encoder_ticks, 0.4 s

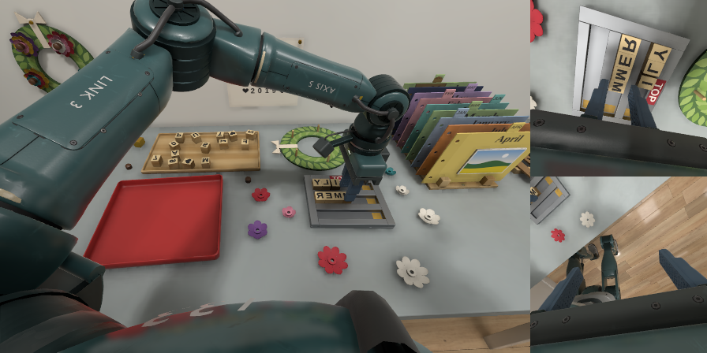R joints -6 131 38 112 -41 96 -139, 318 -269 1135, 0 0 -100, 0 -100 0, 110. L joints 103 5 -114 77 -72 72 -1, 487 -16 850, 1 0 -100, 93 38 1, 30. Torso joints 308. Base. Head 21 46. Camera 105 29 1237, 65 25 -71, 36 -93 0
1985,3542,2477,3319,1583,3144,468,110,3223,2106,754,2928,1232,2865,2034,30,308,0,0,2048,2288,2567

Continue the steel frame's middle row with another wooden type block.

1985,3542,2477,3320,1583,3144,468,110,3277,2201,700,2989,1267,2843,2326,30,308,0,0,2048,2286,2566
